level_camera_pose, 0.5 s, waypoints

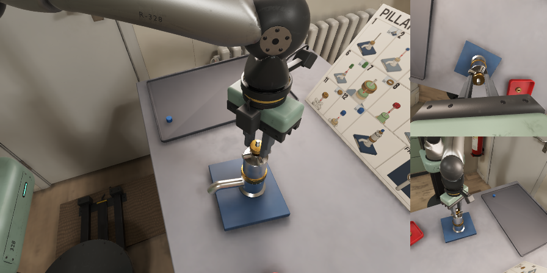R 68 351 268, 0 100 0, 67 0 -74, 26. Base. Camera 530, -7 76 64, 100 9 0
R517588317500600500567500426026 B500500500

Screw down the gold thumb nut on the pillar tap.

R517588317500600500572500431040
